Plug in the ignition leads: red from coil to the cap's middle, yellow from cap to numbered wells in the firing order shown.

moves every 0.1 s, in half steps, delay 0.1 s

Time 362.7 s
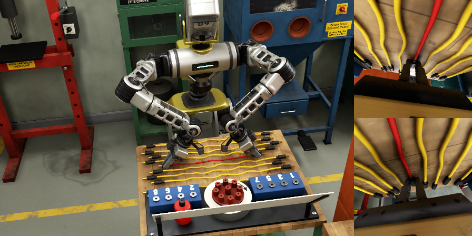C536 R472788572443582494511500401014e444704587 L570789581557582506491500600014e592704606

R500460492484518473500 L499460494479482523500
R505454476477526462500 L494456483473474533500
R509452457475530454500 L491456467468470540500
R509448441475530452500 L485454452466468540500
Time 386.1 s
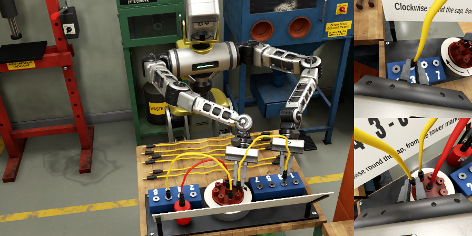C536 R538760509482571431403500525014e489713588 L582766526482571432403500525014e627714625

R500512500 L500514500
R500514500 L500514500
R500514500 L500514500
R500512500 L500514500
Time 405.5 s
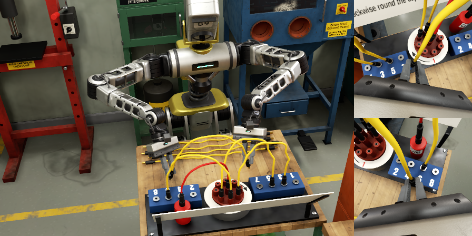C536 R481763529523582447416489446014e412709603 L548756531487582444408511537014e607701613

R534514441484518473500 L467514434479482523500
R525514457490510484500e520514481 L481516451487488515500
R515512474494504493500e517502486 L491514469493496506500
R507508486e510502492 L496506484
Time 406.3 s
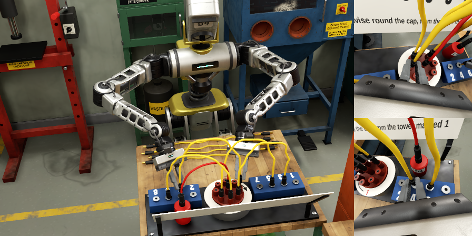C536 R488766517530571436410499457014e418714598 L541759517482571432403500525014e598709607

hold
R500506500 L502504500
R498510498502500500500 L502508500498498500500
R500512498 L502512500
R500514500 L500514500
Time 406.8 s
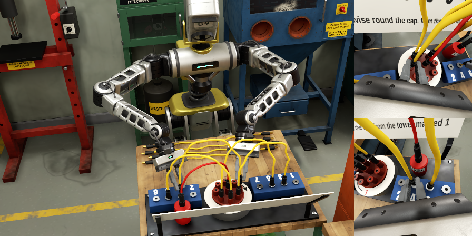C536 R488767517530571436410500457014e418714598 L541760517482571431403500525014e598710607

R500514500 L500514500
R500514500 L498512500
R500512500 L500512500
hold
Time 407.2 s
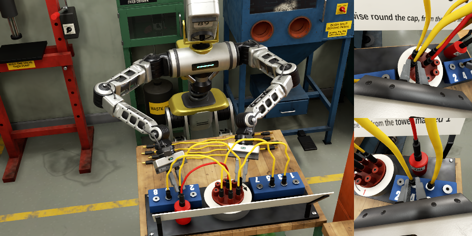C536 R488769517531571436410500457014e418715598 L541762517482570431403500524014e598711607

hold
R500526500 L502522500504500499500e493500497
R500542500504500501500 L502538500506500499500
R500562500509500504500 L500558500509500496500
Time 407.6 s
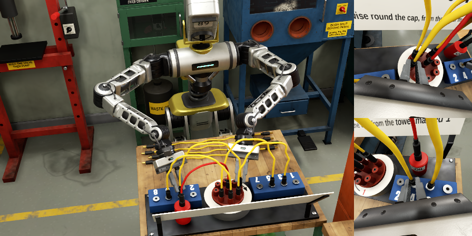C536 R488770517531570436410500457014e418716598 L541763517482570431403500524014e598711607

R500578500512500506500 L500576500511500495500
R498582500513500505500e517516486 L500572500514500497500
R498572498 L500564500
R500534500511500502500 L502532500510500498500
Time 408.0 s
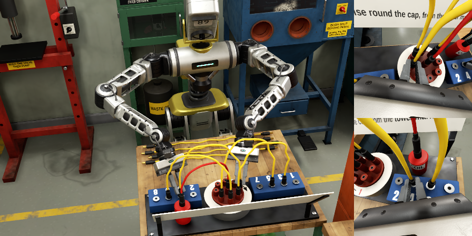C536 R488772517530569434410499457014e419718597 L541765517482569430403500524014e597713606

R500500500506500501500 L502498500506500499500
R500492500 L502490500504500499500
hold
hold
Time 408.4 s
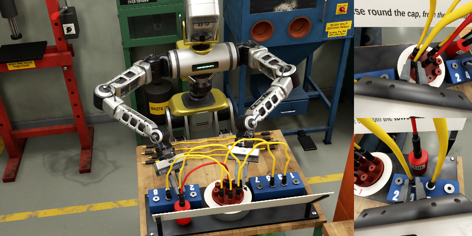C536 R488772516530571436410500457014e418717598 L541765517482571432403499525014e598712607

R500492500500502498510 L502490500498500498510
R500492500500500498507 L502490500498500498507
R498498502500500500500 L500494502
hold
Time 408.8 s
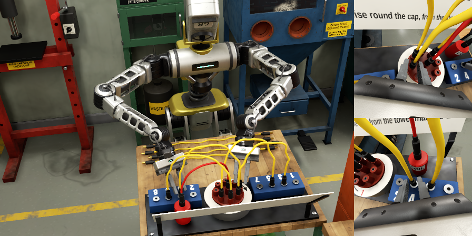C536 R488771516531570436410500457024e418716598 L541764516482570431403500525020e598711607

L500504502
R499500506 L501500506
R495498513 L503498514
R486492530 L508494533e525482513
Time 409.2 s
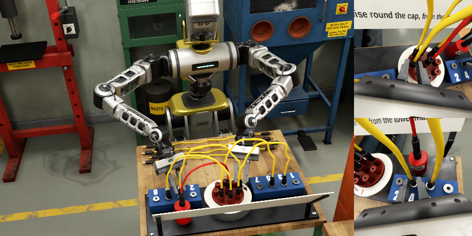C536 R488771517530571436410500457021e418716598 L541764517483570431403500525021e599711607

R477488550500498502500 L514490554502502498500e539476520
R469484571507492513500 L524486577510508490500e545466527
R463486582514484526500 L529490590520514479500e542460530
R466492577520476534500 L530494586526522470500e526458525
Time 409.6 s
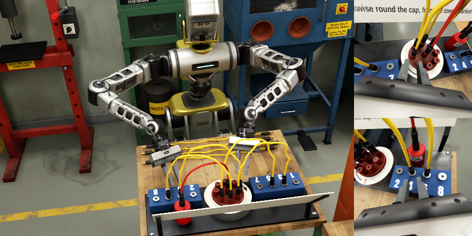C536 R483768527529573438411497455021e411715604 L544762528483573434404503527021e606706611

R470496568526472541503 L530500577533528464503
R473498563527470545500 L531504573536530461500
R475498563527470547500 L533504573536530459500
R475500563527470547500e521468485 L535506572536532459500
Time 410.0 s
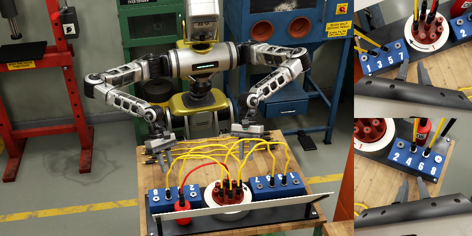C536 R476767543516588456424482437024e408709608 L551761546493588454413518547024e610698615

R475502561527470547500e525468482 L537508572536532459500
R474502559527470547500e528474479 L539510573536530459500
R476504559527470545500e530478479 L541510571536530459500
R478506556527470545500 L542514568534530461500
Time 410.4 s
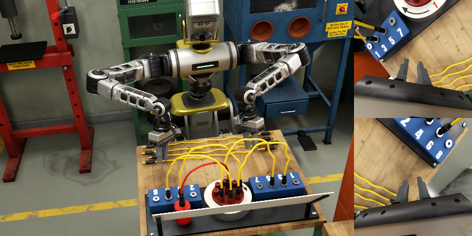C536 R470767556491596475449474418024e413703604 L559762562514596477434526571024e608693616

R479506554527470545500 L542516566534528461500
R480508550527472545500 L541520563534528460500e475492489
R480514546527472545500 L540522559534530460500e470496486
R483518541527470545500 L539526553534530460500e467506483
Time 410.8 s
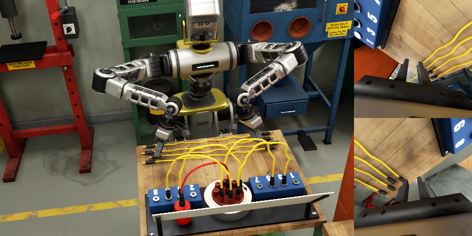C536 R466768568462592489478479405024e421700599 L568766576539592496460521589024e604692615

R486522536524472544500 L537530547534528461500e465514479
R489528531521476538500 L532536540529524467500
R490536527518480533500 L526542533524520472500
R494536518513486520500 L517540521514512482500
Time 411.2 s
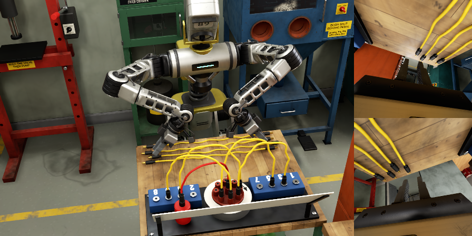C536 R462773576436577493503494400024e433701592 L576772587564577506484506599024e597694611

R497530507506494507500 L508532510506506492500
R498520502 L503522503
R500510500
R502504500 L500504500
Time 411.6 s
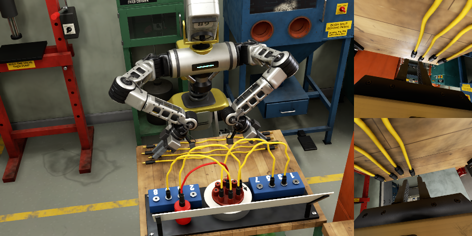C536 R461779579429571493510500400024e438705589 L579779590571570507491500600024e595699608

hold
hold
hold
R481518496 L519518502
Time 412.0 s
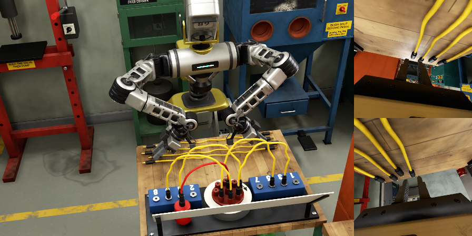C536 R462780579430571493510500400024e438705588 L579780590571571507490500600024e595699608

R464538494 L536536504
R469540497 L531540503500500502500
R485530499 L516532500
R494518501e502506498 L506520501
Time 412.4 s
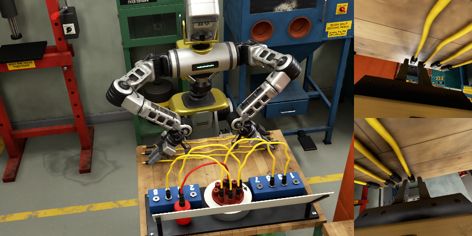C536 R456787578430571493510500400024e435708589 L584787591570571507490499600024e598703608

R498508498e506496499
Re504498499 L500504500
R500504500
hold
